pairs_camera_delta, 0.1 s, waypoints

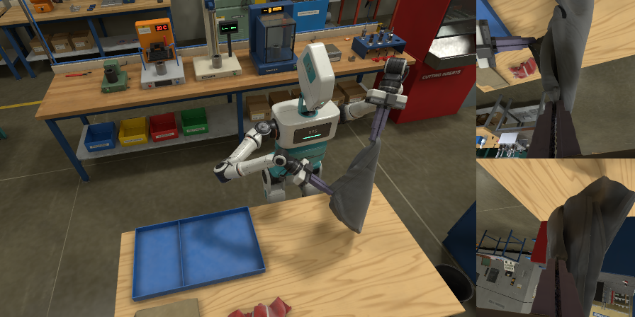R 395 141 1258, 82 56 7, 34 -60 72, 3. L 506 -78 1080, -20 96 17, 98 20 4, 4. Base. Camera 1386, -4 -71 -70

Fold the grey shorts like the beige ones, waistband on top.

R: position x=-9 y=-3 z=-4 rotation rx=+0.9 ry=+1.2 rz=-0.3 grip=-3 | L: position x=+4 y=-1 z=+3 rotation rx=+0.4 ry=-0.6 rz=+0.3 grip=-1 | base forward=+0 left=+0 turn_left=+0.0
